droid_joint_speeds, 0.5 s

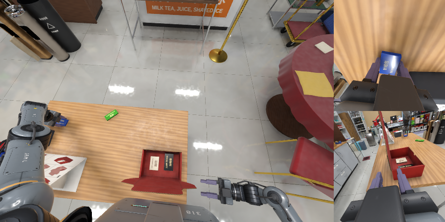R joints -58 45 14 123 -69 28 -11, 86 -187 958, -3 96 -26, 100 3 0, 42. L joints 54 51 -121 12 -38 36 -15, 366 791 816, 2 17 -99, -99 11 0, 48. Torso joints 511. Base. Head 6 69. Camera 216 6 1618, 36 4 -93, 10 -100 0

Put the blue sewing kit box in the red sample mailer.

[0.00, 0.00, 0.00, 0.00, 0.00, 0.00, 0.00, 0.55, 0.18, 0.23, 0.24, 0.37, -0.24, -0.34, -0.24, 0.63, 0.000, 0.000, 0.000, 0.000, 0.00, 0.00]
